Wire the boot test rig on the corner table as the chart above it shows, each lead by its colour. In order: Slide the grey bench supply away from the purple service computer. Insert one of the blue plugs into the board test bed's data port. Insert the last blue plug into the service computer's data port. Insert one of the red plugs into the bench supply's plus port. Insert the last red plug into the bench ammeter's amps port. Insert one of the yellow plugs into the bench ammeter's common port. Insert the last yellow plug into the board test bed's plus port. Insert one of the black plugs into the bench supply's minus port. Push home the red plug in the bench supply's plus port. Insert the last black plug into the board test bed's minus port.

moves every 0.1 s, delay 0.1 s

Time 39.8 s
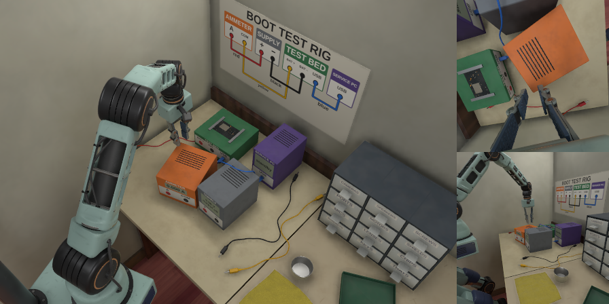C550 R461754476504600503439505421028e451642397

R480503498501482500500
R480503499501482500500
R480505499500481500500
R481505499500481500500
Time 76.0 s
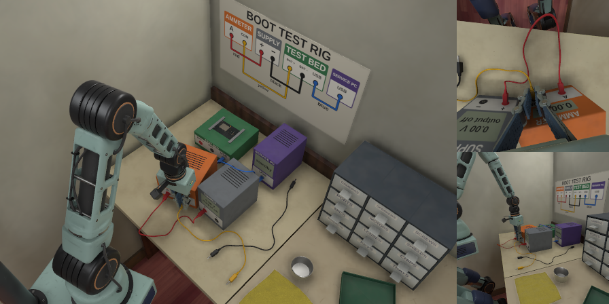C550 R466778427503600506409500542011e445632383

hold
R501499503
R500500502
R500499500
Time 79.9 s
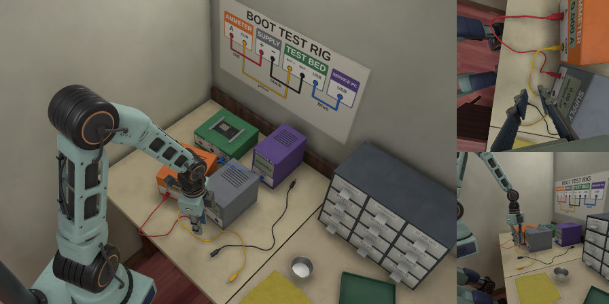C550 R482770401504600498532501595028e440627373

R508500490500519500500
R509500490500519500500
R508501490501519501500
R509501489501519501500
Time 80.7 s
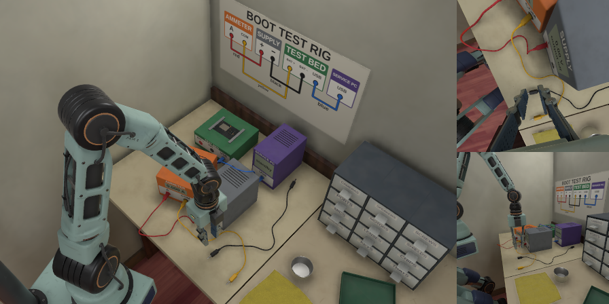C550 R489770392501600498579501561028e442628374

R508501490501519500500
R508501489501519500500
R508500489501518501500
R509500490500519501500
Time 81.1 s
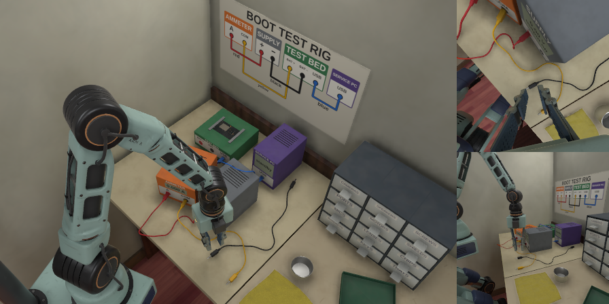C550 R493770388500600499593501536028e444628374

R509501490500519500500
R508501491500518500500
R508500490500518500500
R508501490500519500500
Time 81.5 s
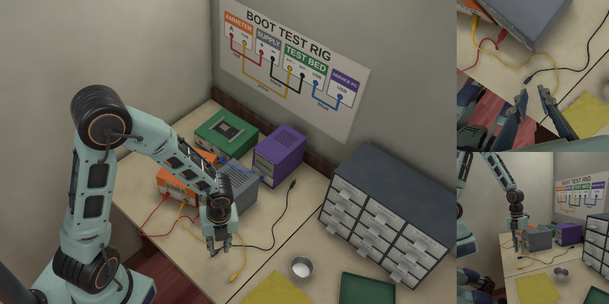C550 R496770383499600499600501508028e446629375

R508501489500519499500e506501499
R508501489500518499500
R508501490500518500500
R508501491500518500500
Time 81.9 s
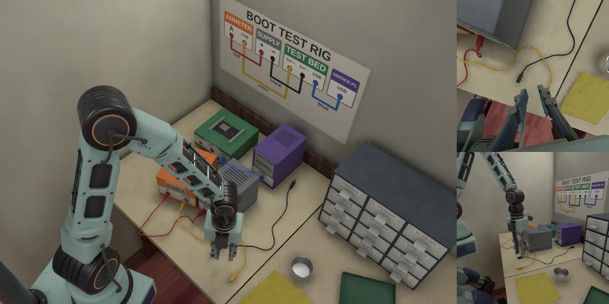C550 R500771379499600500598501479028e449630376

R508501490500519500500
R508502489500519500500
R508502490500519500500
R508502490500519500500
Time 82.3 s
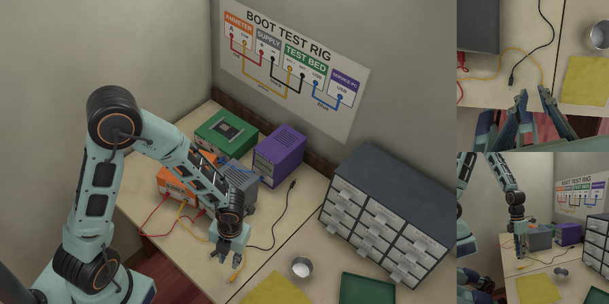C550 R503771374499600500588501452028e451631378

R508503490500518500500
R508503491500516500500
R506502493500513500500
R503501496
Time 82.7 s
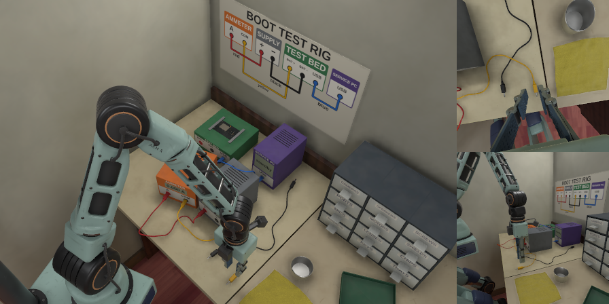C550 R506772370499600500573501432028e454633380

hold
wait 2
R500500500500501500500
hold
hold
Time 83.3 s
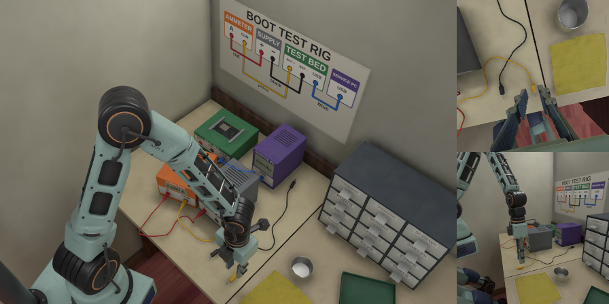C550 R507772370499600500572501430028e454633380

R499511500
R499521500
R500523499499500500500
R500519499
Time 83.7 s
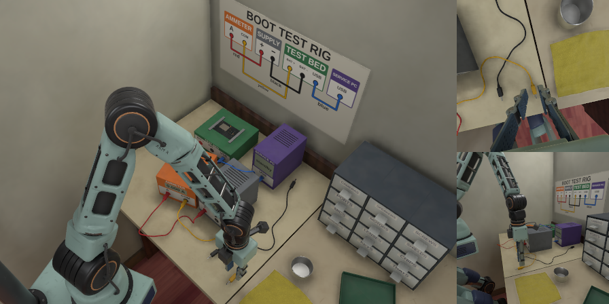C550 R506777370499600500572501430028e458635382

R500514500
R500509500
R500505500
R500504500
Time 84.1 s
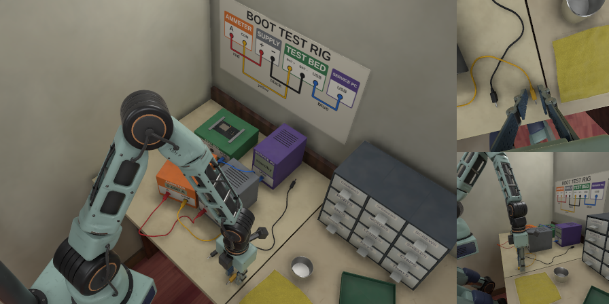C550 R506784370499600500572500430028e463639383

hold
R500503500500500500490
R500503500500500500490
R500503500500500500490
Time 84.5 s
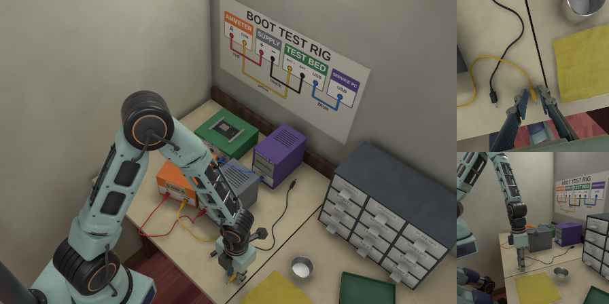C550 R506784370499600500572500430023e463639383

R500502501500500500490
R500502501500500500491
R500502500500500500494
R500502500500500500494
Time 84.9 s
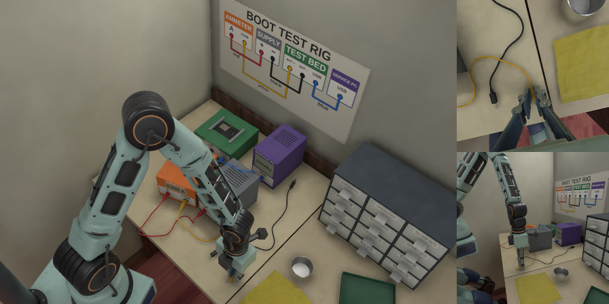C550 R507784370499600500572500430011e464639383

R500502500500500500495
hold
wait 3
R498491502500499500500
R495481504500496500500
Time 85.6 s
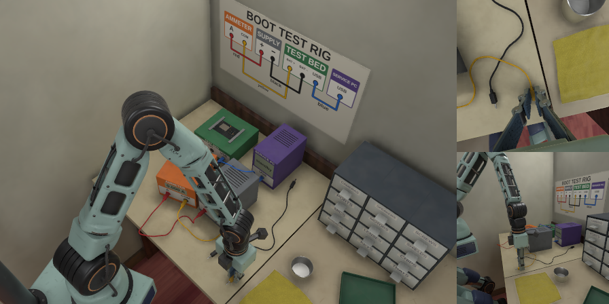C550 R506784370499600500572500430011e462638383

R488474509500490500500
R482473515500485500500
R479476518500482500500
R478481518500482501500
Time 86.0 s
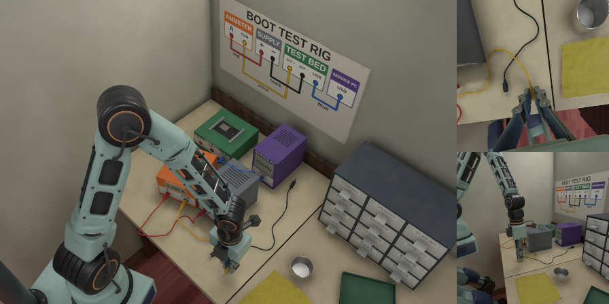C550 R501773375500600500583500444011e448630378

R478483518500482501500
R479485518500481501500
R479487518500481501500
R479487518500482500500
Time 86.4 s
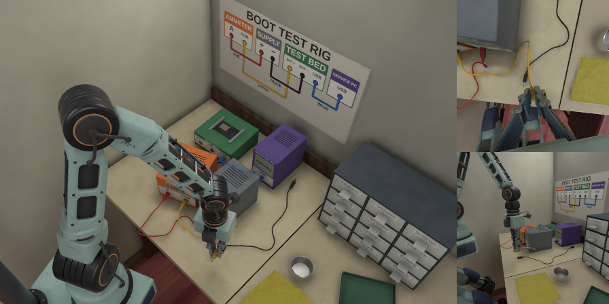C550 R492766382500600500594500466011e440626372

R480487518500482500500
R481488519500482501500
R481489520500482501500
R481489520500481500500
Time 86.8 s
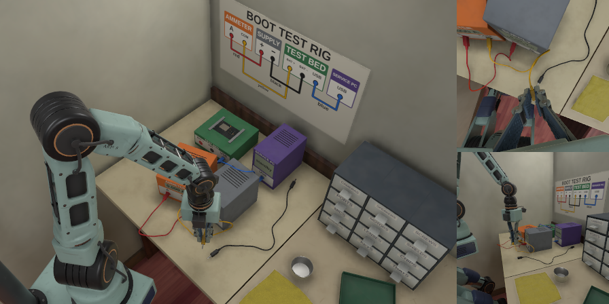C550 R483760391499600499600500497011e433623363

R483490520501481500500
R485491521501482501500
R486491521500482501500
R486492521500481500500
